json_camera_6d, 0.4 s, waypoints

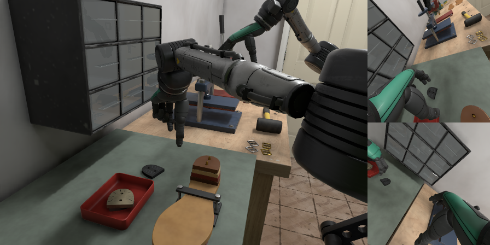R 164 -171 800, -4 93 36, -94 -16 29, 96, tips 15 -12 123, 21 106 124, 4 106 125, -13 107 122, -28 104 102. L -18 25 622, -1 93 37, 19 36 -91, 72, tips 15 -4 125, 24 -90 126, 6 -91 125, -10 -40 66, -21 -39 59. Base. Camera 400, 5 -93 -36
{"right": {"position": [0.164, -0.171, 0.800], "rotation": [-0.331, 0.331, -0.884, -0.943, -0.160, 0.293], "gripper": 0.096, "thumb": [0.015, -0.012, 0.123], "index": [0.021, 0.106, 0.124], "middle": [0.004, 0.106, 0.125], "ring": [-0.013, 0.107, 0.122], "little": [-0.028, 0.104, 0.102]}, "left": {"position": [-0.018, 0.025, 0.622], "rotation": [0.982, -0.059, 0.178, 0.187, 0.361, -0.913], "gripper": 0.072, "thumb": [0.015, -0.004, 0.125], "index": [0.024, -0.090, 0.126], "middle": [0.006, -0.091, 0.125], "ring": [-0.010, -0.040, 0.066], "little": [-0.021, -0.039, 0.059]}, "base": [0.000, 0.000, 0.000]}

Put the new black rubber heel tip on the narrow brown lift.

{"right": {"position": [0.165, -0.172, 0.800], "rotation": [-0.331, 0.330, -0.884, -0.942, -0.161, 0.293], "gripper": 0.096, "thumb": [0.015, -0.012, 0.123], "index": [0.021, 0.106, 0.124], "middle": [0.004, 0.106, 0.125], "ring": [-0.013, 0.107, 0.122], "little": [-0.028, 0.104, 0.102]}, "left": {"position": [-0.075, 0.060, 0.687], "rotation": [0.783, -0.206, 0.587, 0.621, 0.316, -0.717], "gripper": 0.072, "thumb": [0.015, -0.003, 0.125], "index": [0.024, -0.090, 0.126], "middle": [0.006, -0.091, 0.125], "ring": [-0.010, -0.040, 0.065], "little": [-0.021, -0.039, 0.059]}, "base": [0.000, 0.000, 0.000]}
